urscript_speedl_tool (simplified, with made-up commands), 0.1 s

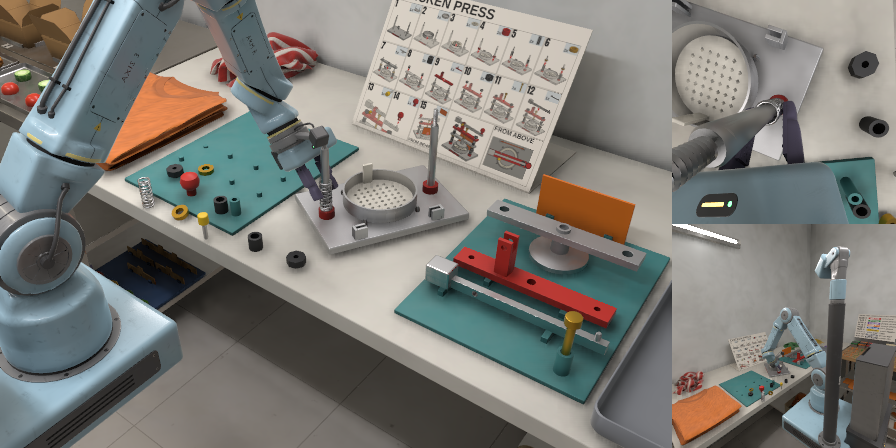R -43 660 996, 45 81 -37, -62 -1 -78, 30. Base. Camera 1580, -1 59 81, 100 2 0

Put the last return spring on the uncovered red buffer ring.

speedl(in_tool([0.010, 0.019, -0.067, 0.00, 0.00, 0.00]), a=5)
rq_move(149)
set_base([0.000, 0.000, 0.00])
